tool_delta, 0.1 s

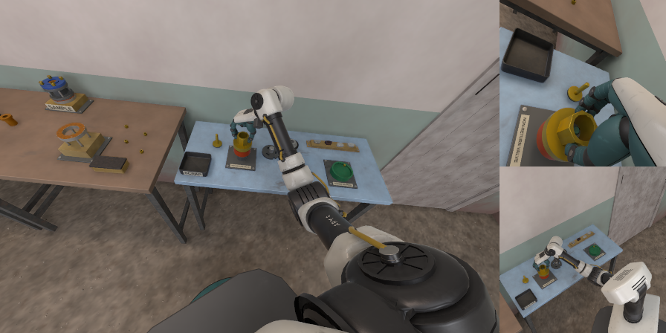R 13 527 540, 1 100 0, -90 0 44, 38, tips 16 19 124, 23 72 125, 6 72 125, -10 42 57, -22 42 51. Base. Head -30 45. Camera 656, 6 80 60, 100 -8 0

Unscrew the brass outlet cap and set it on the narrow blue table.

R499500500500500448485t500521495i499489498m501490497r500500500l500500500 B500500500
